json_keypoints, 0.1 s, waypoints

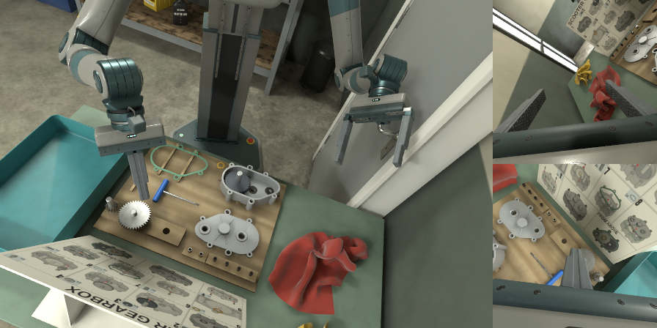R 694 -218 144, 43 15 -89, 34 -94 0, 0. L 643 288 268, 88 -32 -36, -48 -55 -68, 128. Base. Camera 1041 -102 757, -58 17 -79, 4 98 18
{"right": {"points": [642.4, -236.2, 250.8, 690.9, -208.2, 144.2, 697.7, -227.0, 144.2]}, "left": {"points": [537.6, 326.4, 311.2, 607.4, 247.5, 217.4, 678.4, 329.2, 318.4]}, "base": [0.0, 0.0, 0.000]}

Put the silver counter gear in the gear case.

{"right": {"points": [642.5, -236.5, 250.4, 685.3, -193.3, 143.7, 703.1, -242.1, 143.7]}, "left": {"points": [537.8, 326.7, 311.5, 607.2, 247.8, 217.6, 678.6, 329.5, 318.3]}}
